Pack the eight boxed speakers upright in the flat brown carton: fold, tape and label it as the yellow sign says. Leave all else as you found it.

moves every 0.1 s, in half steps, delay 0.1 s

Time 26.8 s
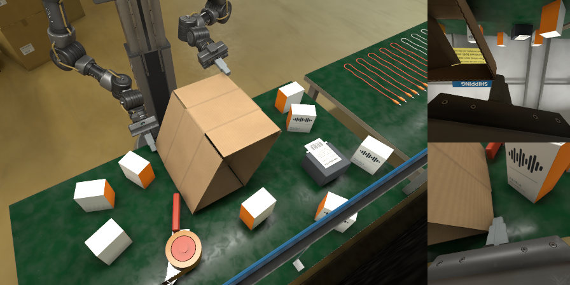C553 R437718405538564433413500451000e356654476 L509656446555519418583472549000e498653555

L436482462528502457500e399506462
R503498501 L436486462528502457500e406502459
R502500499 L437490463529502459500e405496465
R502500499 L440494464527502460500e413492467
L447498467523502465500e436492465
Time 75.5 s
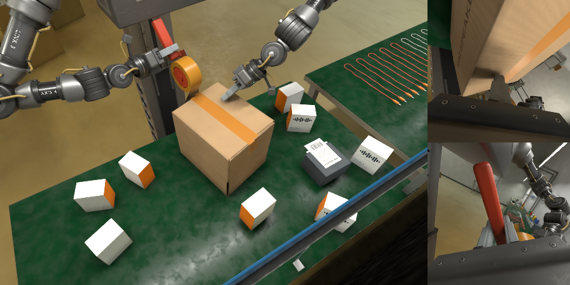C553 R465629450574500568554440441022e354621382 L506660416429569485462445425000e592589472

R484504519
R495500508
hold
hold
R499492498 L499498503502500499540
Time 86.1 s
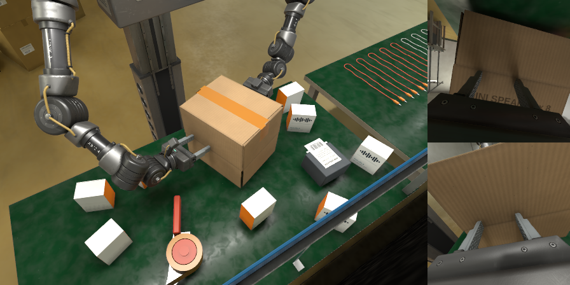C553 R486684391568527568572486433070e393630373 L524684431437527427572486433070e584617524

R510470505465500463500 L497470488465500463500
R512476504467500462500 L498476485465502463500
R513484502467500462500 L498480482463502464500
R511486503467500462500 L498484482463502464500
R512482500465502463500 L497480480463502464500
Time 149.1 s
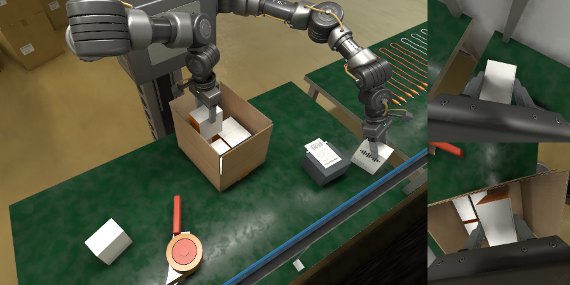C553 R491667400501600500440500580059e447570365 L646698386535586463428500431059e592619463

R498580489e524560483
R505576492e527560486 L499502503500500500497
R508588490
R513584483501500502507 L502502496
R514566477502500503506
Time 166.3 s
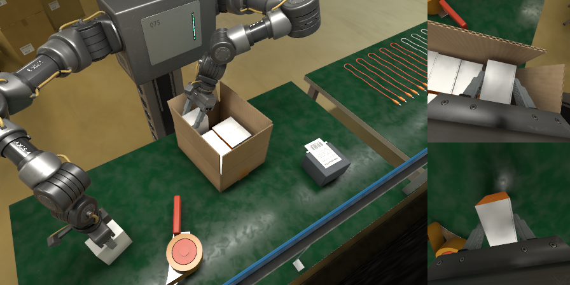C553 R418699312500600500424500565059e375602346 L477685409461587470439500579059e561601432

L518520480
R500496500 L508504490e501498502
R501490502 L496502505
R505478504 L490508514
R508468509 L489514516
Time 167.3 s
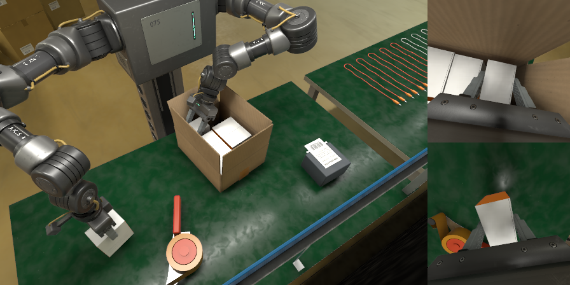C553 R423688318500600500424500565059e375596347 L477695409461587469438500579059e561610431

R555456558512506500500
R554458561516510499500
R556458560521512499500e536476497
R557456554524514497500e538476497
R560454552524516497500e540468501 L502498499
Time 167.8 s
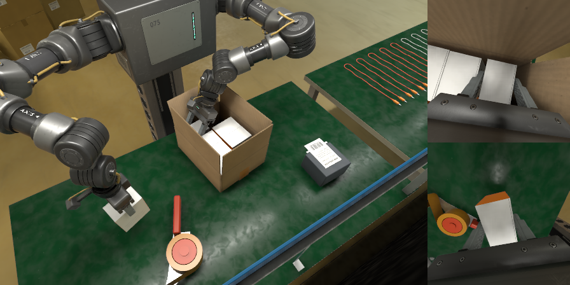C553 R436677332501599512429492570059e383590346 L477697409461587469438501579063e561611431

R563452548522516498500e542464503 L500494500
R562450544520514497500e542468503 L500486500
R563448541520512497500 L500478500500500500500
R561446538518512498500 L502472499
R562444532515510498500e541474505 L501464497
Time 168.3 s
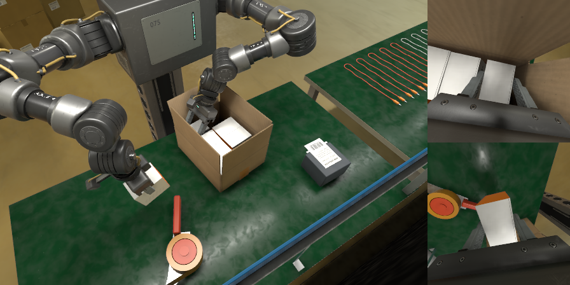C553 R452665343506595529437481575059e393583347 L477694409461587470439500579063e561607431

R563444529511510498500e542462511 L502460499500500500506
R563442529509508499500e543462513 L500458500
R562442528506508499500e541468512 L499462503
R562442528506506499500e542474511 L498468501
R561444526503506498500e542472514 L500472500
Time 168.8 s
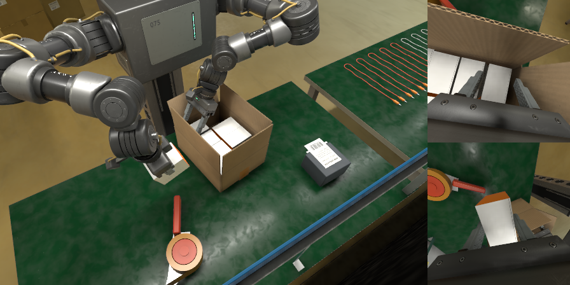C553 R467651350509593536443475578059e404575350 L477684409461587470438500579069e561598432

R561444530502504499500 L507456500
R559446534497504499500 L519432505500498500500
R557448542496502500500e542460526 L546416509506490499500
R553452547492502503500e541454531 L573416516514480496500
R549456552489500502500e538458531 L595424521522468494500
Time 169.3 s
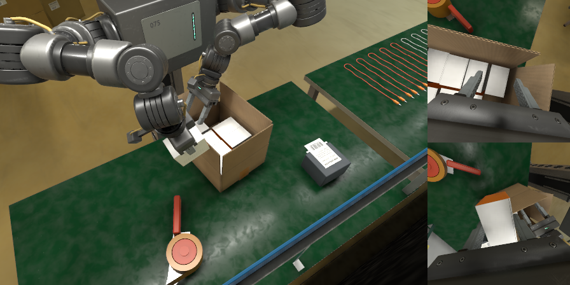C553 R482638359510593535446476580059e414566355 L483670410463588470435498576069e566582442

R546462556489498502500e537466529 L606432524528460492500
R539470563487496501500 L609440529532456494500
R532480570485496502500 L610446533533456496521e542450591
R526486576483496503500 L614454540532456499500e543462593
R521490579483496503500 L613460545531456500500
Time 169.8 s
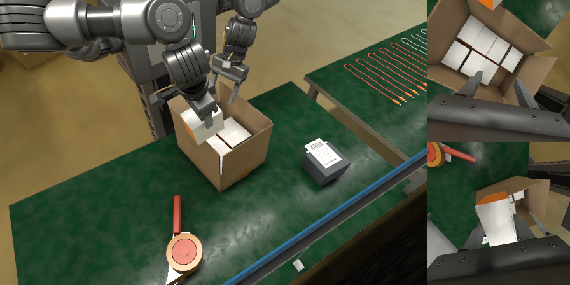C553 R492631374508597524444484582059e423558362 L509654416475595482413486548069e577567464

R517494581482494504500 L615466549529456501500
R513498579482494504500 L613472553525458503500
R510502581483494506500 L615478556525458506500
R507504583484494505500 L614486559523460507500e539512593
R505508584486494504500 L612494560519460507500e535516594
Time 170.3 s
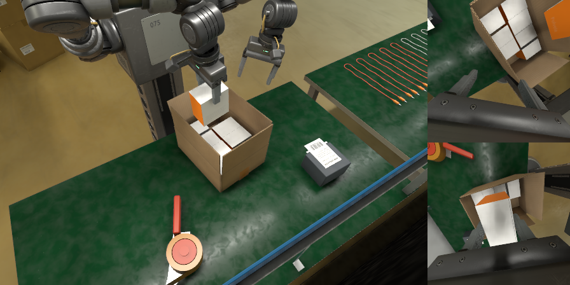C553 R496630394503600509441494581059e434552372 L537646429476597495403477509090e589568488

R503508581488496503500 L609502562516462507500e532522593
R501510582492496503500 L607508563512462509500
R500510584494496501500 L607514566510460508500
R501512577 L604518565504456507500
R501512570 L599520561501452506500
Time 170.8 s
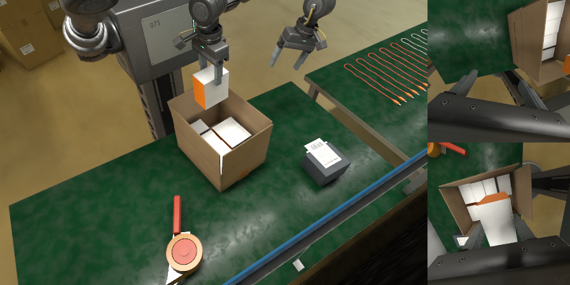C553 R496633415500600500438500579059e445550381 L564647445470595496408470474090e596577512

R501510558 L577516544497452502500
R498508546 L552512527493456500500e503534573
R497506533 L527506509493466497500
R497506521 L510502501493478497500
L501500497496490498500
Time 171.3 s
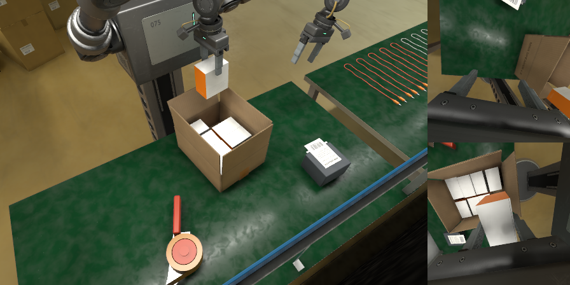C553 R497635427500600500438500579059e451550386 L578650453471594481424466445090e598585529

hold
hold
hold
L500500500
R500508500
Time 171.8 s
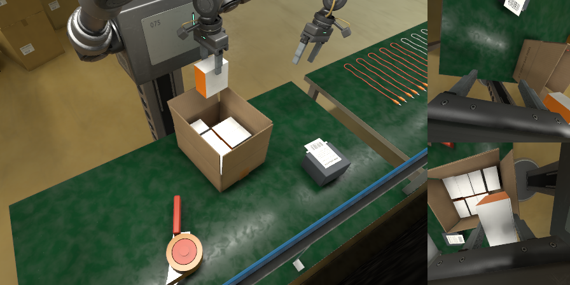C553 R497636428500600500438500579059e451550386 L578650452472594479425466443090e598585529

R500524500
R501554502
R501586502e543546490
R501610502e556564489
R504618502500502500500e560572491
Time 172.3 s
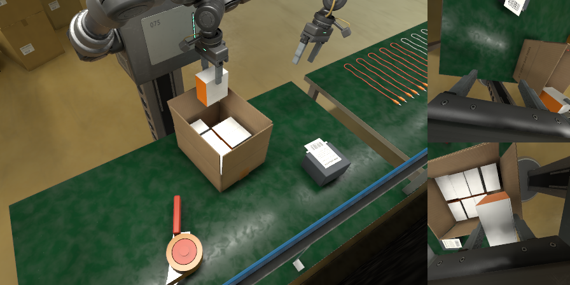C553 R497652428500600500438500579059e459559383 L579650452472594479425466443090e598585529

R506612506
R510602505
R512592504
R509588499
R506584494
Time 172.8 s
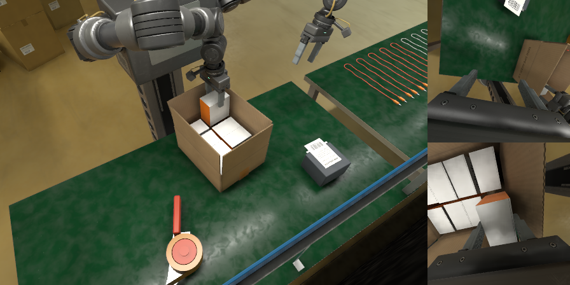C553 R499678429500600500439500579059e472578382 L579650452472594479425466443090e598585529

R507580489
R511560484
R514532477
R513508483
R502502496
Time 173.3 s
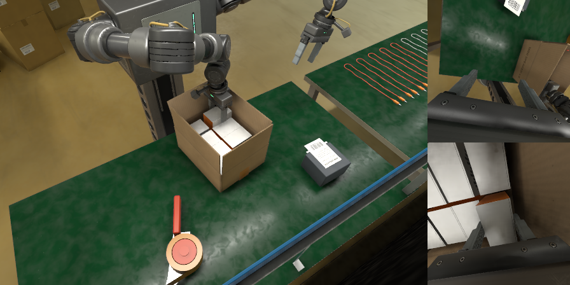C553 R502690425500600500439500579059e475588380 L579650452472594479425466443090e598585529

R490506511e507498512
R486512516
R490518514
R495524508
R498526501
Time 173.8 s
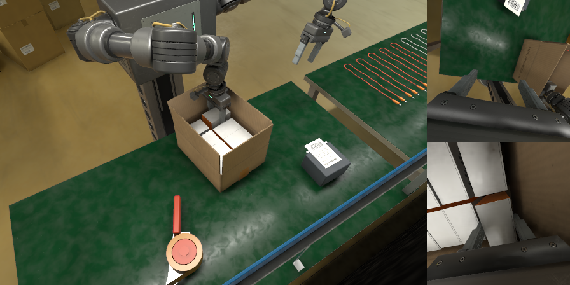C553 R500694427500600500439500579059e477591382 L579650452472594479425466443090e598585529

R499522498
R500516500500500500504
hold
R500502500
hold
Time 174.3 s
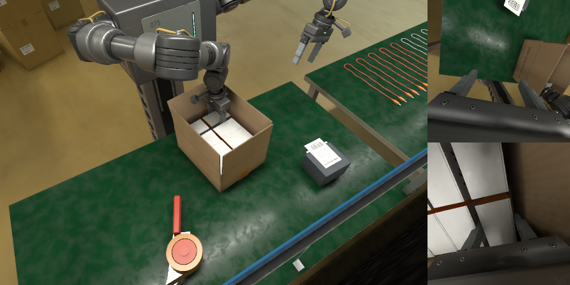C553 R500698427500600500439500579062e478594382 L579650452472594479425466443090e598585529

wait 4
R498498501
R498492501
R498482501
R498474501
R498468501
R500464500
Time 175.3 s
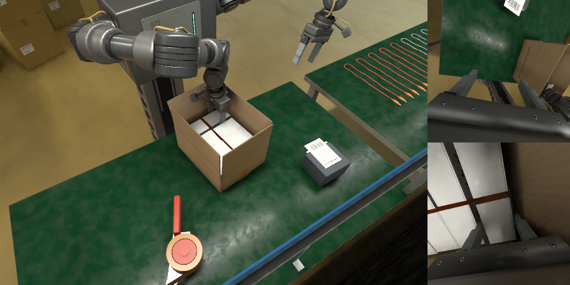C553 R500694427500600500439500579063e477590382 L579650452472594479425466443090e598585529

R500462500500500500506
R502460499
R500464500 L500496500500500500460
R500472500 L498490501500500500460
R499472498500506500500 L493488485499498498460
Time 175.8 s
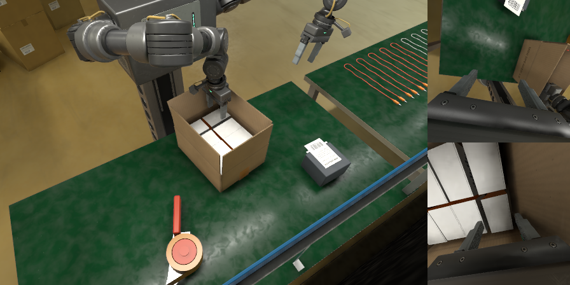C553 R500685427500600500439500579069e474583382 L579649452472594479425466443090e598585529

R503462493502518499500 L485494457500492496500
R506456487502534496500 L474504424500486496460
R509458480502548496500 L464514400500482496460
R510464478502558496500e475476487 L455518389499480498460
R511466477501560497500e477476489 L449516388499478498467
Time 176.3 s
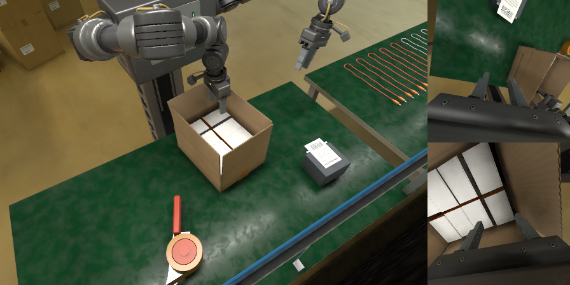C553 R502676425502600501461500592069e469577379 L573650437477595477430468436026e598580512

R509466476501562497500e478478490 L448514393498478501500
R506470475501562497500 L450512404499480503500
R506472475501562497531 L459512422499486506500
R505478474500560500500 L475512448498492504500
R503480475501562502500 L488510472499496503500e493500474
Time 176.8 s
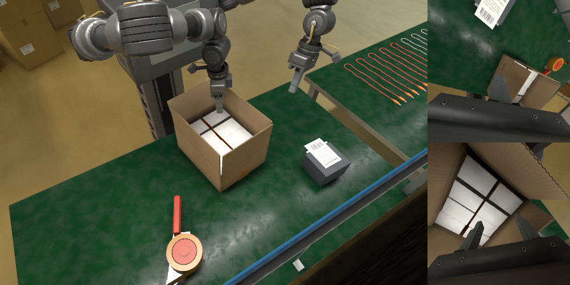C553 R504668418505600500513500599070e464573376 L561653414479594474441467426000e595579490

R501484476501562502500 L496506490
R501486478501560502500
R500486477501560502500
R500488477501562502500
R501488478502562503500
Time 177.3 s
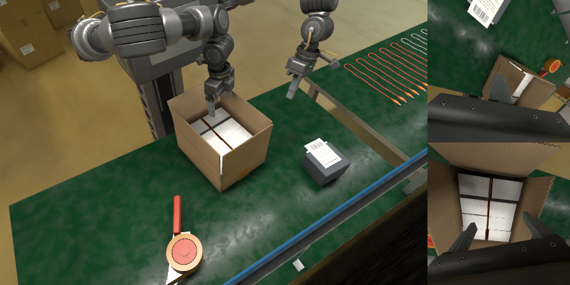C553 R504664412503600499562499578100e460573373 L561654411479594474442466426000e594579489

R502490480504560502500e490498492
R503488482504560502500
R506488482504562502500
R508486486506562501500
R510486489506560501500e490492499
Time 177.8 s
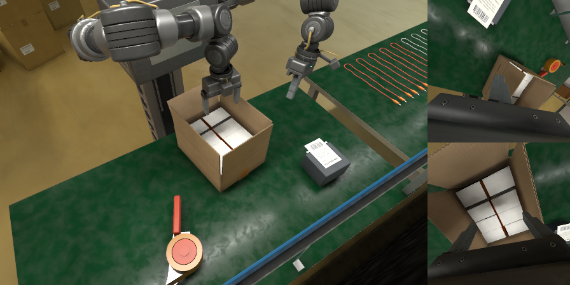C553 R505661408500600501594499535100e458573370 L561654411479594474442466426000e594578489

R513486490506560501500e489480505
R515484491506560501500e492486503
R516482492504562500500e492496495
R515484493504562500500
R515486493506560499500
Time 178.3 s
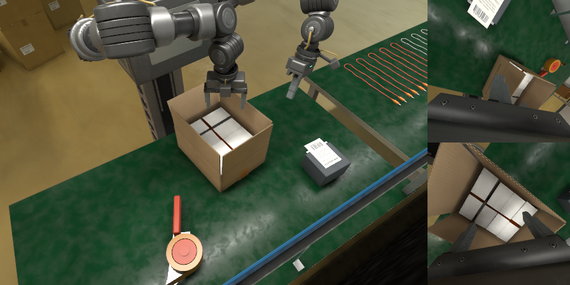C553 R508657405502600505599499483100e456571370 L561654412479594473442466426000e594579489

R516488495506558499500
R513492494506554499500
R510494496503544498500
R506498499502528499500
R504500500502514499500
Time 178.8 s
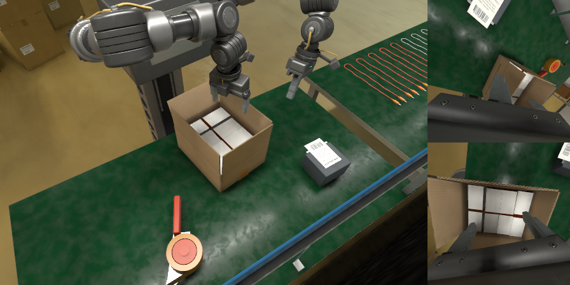C553 R511655404506600508581500442100e455573368 L561654411479594474442466426000e594578489

hold
hold
hold
B498500495
B494500482
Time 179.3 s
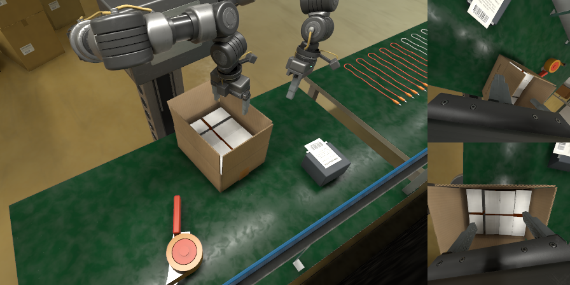C553 R512655404506599508579500439100e454574368 L560655411479594474442466426000e594578488

R497498499 L497498499 B488500463
B482501446
R492498498499502498500 L492496498 B479501437
B479501437
B481501445
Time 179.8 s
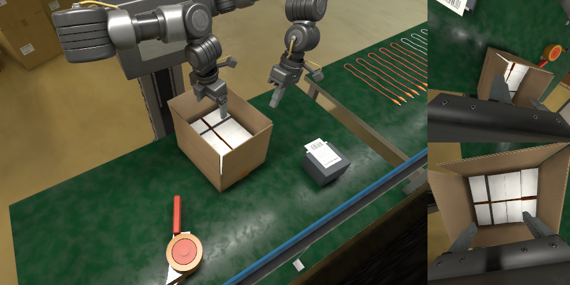C553 R491655401508599507566499425100e428574375 L540654399475594478430466437000e587578469

B486501459
B493500479
L504502500
R504502500 L504502500
hold
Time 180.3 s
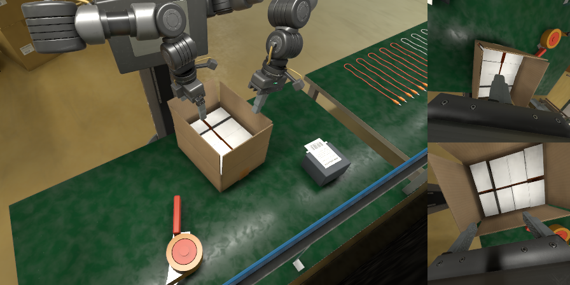C553 R482655401509599506560499420100e418574380 L531654395473594480425466443000e584578461

hold
hold
hold
hold
hold
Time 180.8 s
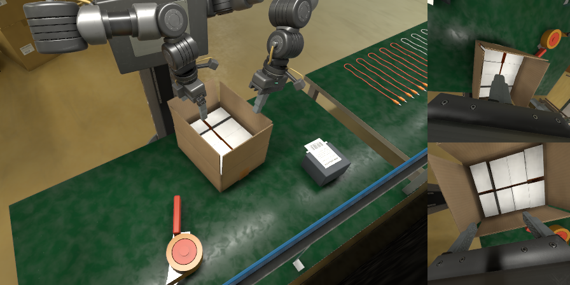C553 R482655401509599506560499420100e418574380 L531654396473594480425466443000e584578462

hold
hold
hold
hold
hold
R497512499 L500512500
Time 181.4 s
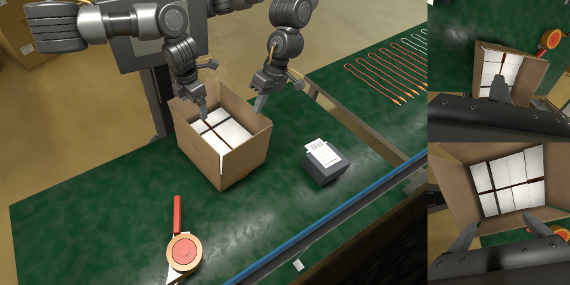C553 R482655401509599506560499420100e418574380 L531654396473594480425466443000e584578462

R493528497 L501528502
R489548493 L502550503
R483560487500502500500 L509562506500502500500
R470550478 L522554517
R462532472 L536532527
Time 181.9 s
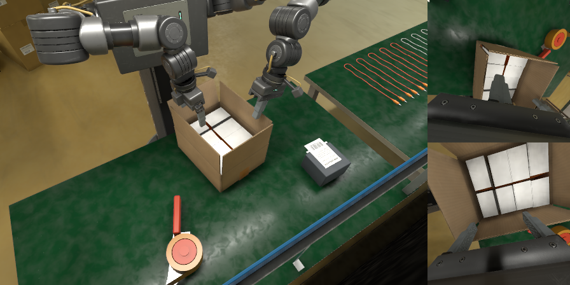C553 R480665399509599506560500420100e416581376 L533665397473594480425466443000e586585461

R454516467 L543514535
R453510470 L544508536
R459508471 L539508532e521508541
R468506475 L530504526e514500534
R484492489 L514490510
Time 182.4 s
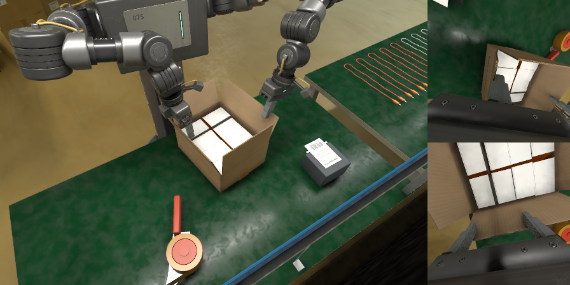C553 R470669392510599506560499420100e406584372 L542668404472594480425466444000e592588471

R502474503 L499472498
R522448520e520458521 L483452487
R532434532e530448529 L471438476
R531442558e536454532 L464440454
R523466582 L464458435
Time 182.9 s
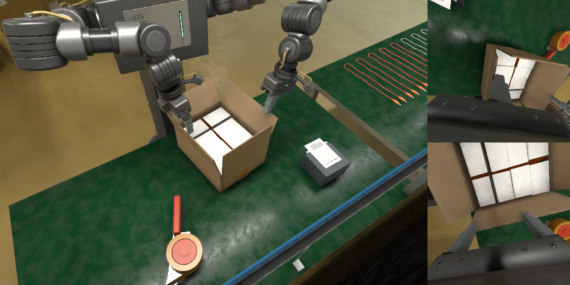C553 R473659395509599506560499420100e410575377 L539659401473594480425466444000e588581467

R517486603 L467480412
R515498608 L468494400
R513516598 L470502394
R510534576 L469504397
R506558541 L474516413e442506430
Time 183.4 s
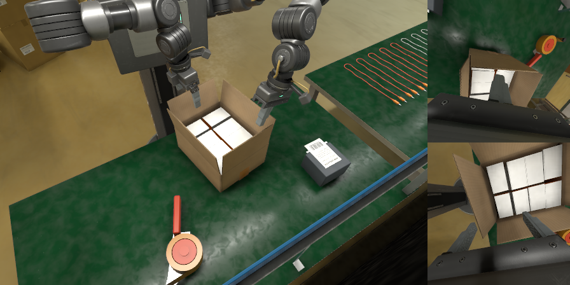C553 R477658420509599505560499420100e423575382 L531655378473594481425466443000e574580447

R505572511 L480534433
R507554489 L490554464
R513520483 L493562493
R512500485 L492544514
L488516522
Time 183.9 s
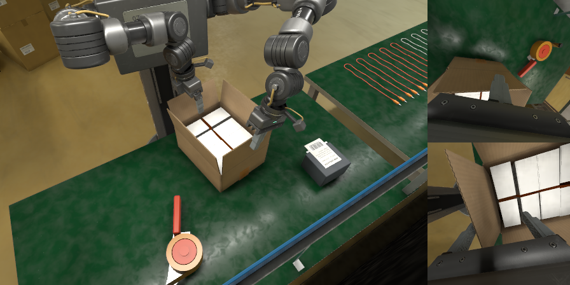C553 R480669420509599506560500420100e427582381 L527666367473594481425467443000e569586439

R505496492 L485498521
R509494485 L483496518
R520494471e499490503 L475500520501500502500
R529494463 L466504528504500502500
R540498459 L459514540511500507500
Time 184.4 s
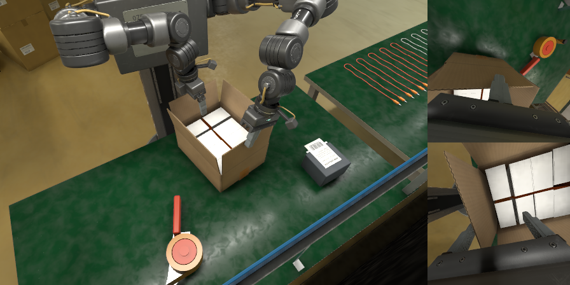C553 R483668416509599506560500420100e427581381 L523667373472594480425466443000e571586440

R547504459 L456526543517500513500
R546516457 L466544535523500519500
R541524456 L478558525527500521500
R538534455 L488566515530500522500
R535542457498500497500 L490568506526500519500
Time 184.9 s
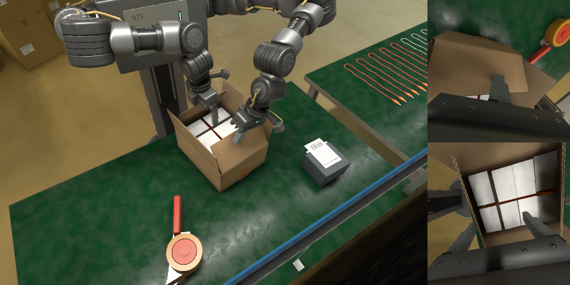C553 R493671406508599506560500420100e432585382 L515675381461592496429467438000e571595437

R532552464 L492562503521500515500
R526560470 L494548501515500512500
R521562480 L497532499
R514556489 L499520498
R509540495 L502512496
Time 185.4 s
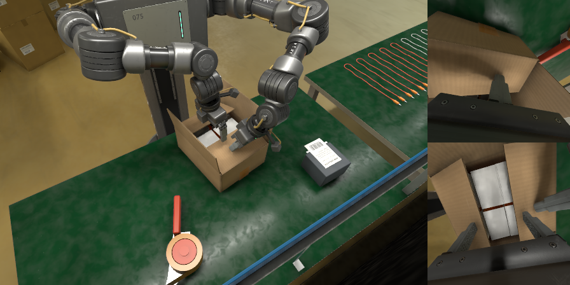C553 R499683399509599506560499420100e437595382 L513686382451587508433469433000e569603433

R505528497500502500500 L502506496
L502498496
L502486496500500500500
L504458500e500466507
Re497496499 L511434503
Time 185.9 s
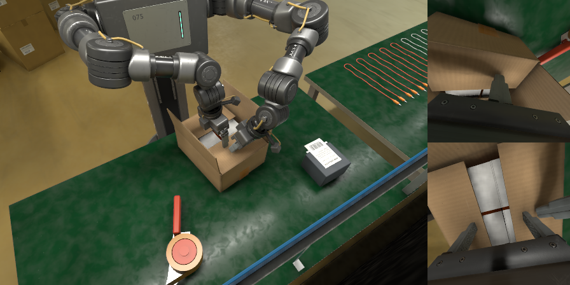C553 R500688398508599506560500420100e438597382 L513685382452587508433469433000e569601433

L536418513493500497500
L562416525487500494500
L580424542485498498500
R501504502 L581434558488496503500
L571442576492494510500
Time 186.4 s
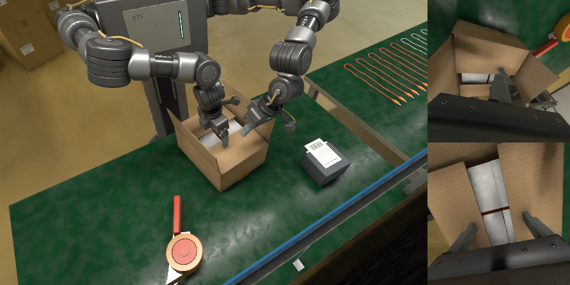C553 R500688398509599506560499420100e438596382 L525666388453588500433465435000e581589450

L556448590495494515500
L540464602498492523500
L530480609501490528500e565538636
L519512611505488535500e553554632
L509542602505490535500
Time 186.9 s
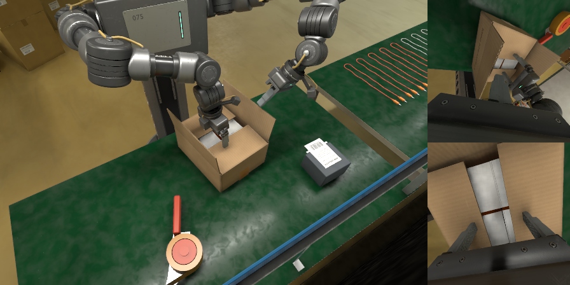C553 R500688398508599505560499420100e438597382 L537656412440579493445452432000e598595482

L499564578504494526500
L494570548
L491556520
L489534502
L488512491500500500500
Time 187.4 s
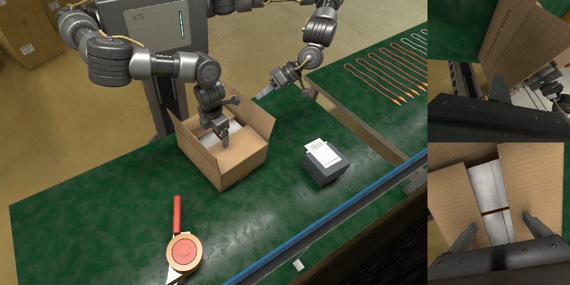C553 R500688398508599505559499420100e438596382 L536670426429570492455446429000e601606493

L483502487
L470490478
L453486470
L438488465
L431496465
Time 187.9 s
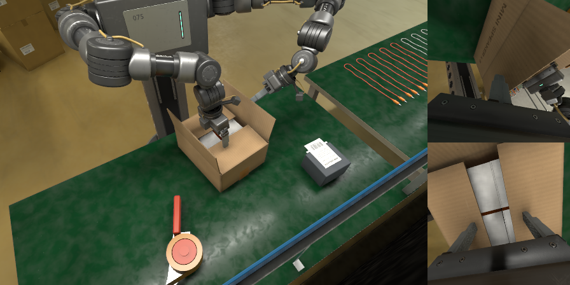C553 R500688398508599505559499420100e438597382 L529669421429570492455446429000e600605485

L430508463e483498435
L433522459e479504428
L438538456
L444548455
L461556463
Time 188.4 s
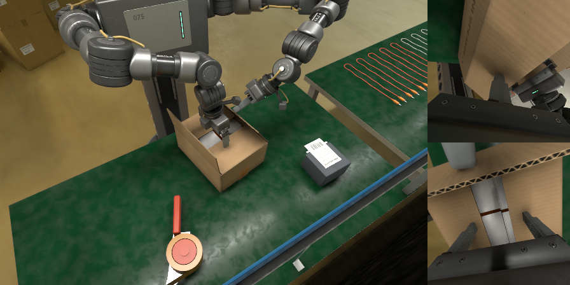C553 R500688398508599506560500420100e438597382 L514674412429570492455447428000e595608468

L478558476
L490550487
L499538494
L501522497
hold
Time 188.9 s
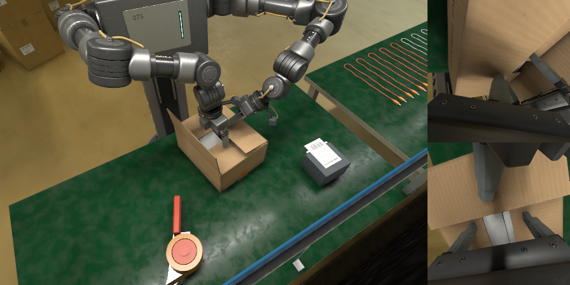C553 R500688398509599506559499420100e438597382 L509684408429570492455446429000e593614463

L503506498
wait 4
R501502497
hold
hold
hold
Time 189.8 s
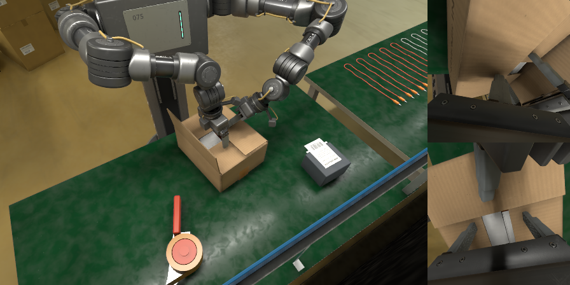C553 R500688398509599506559499420100e438597382 L509685408428569492455446429000e593614463

R502492499
R502480499
R498454497
R492430491503498498500
R478414471517494489500
R458416451532492483460
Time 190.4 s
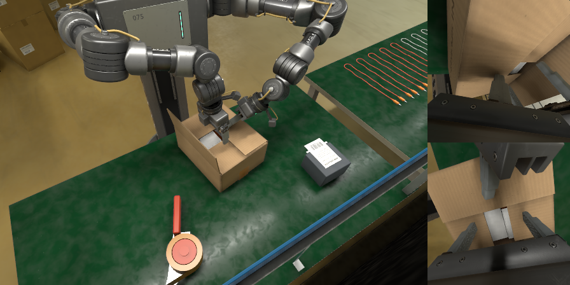C553 R499678397510599507560500420100e432590380 L509685408428569492455446429000e593614463

R438418442537496472460
R429420445533506466460e327502440
R421428452523522462460e312514452
R418442452515536463460e314524469
R421478445507544470460e329546481
